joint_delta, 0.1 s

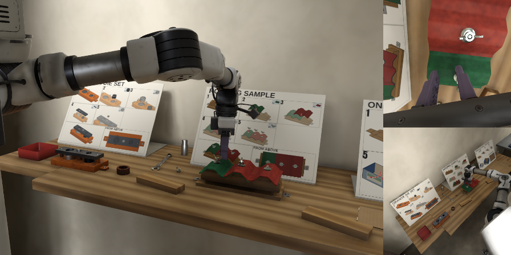R joints 66 103 -105 84 -74 77 75, 763 -257 89, 0 1 -100, -87 -49 0, 29. Torso joints 671. Base. Camera -139 -675 396, 84 50 -22, 52 -86 3

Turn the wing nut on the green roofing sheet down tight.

R532511505564495490495501 B500500500
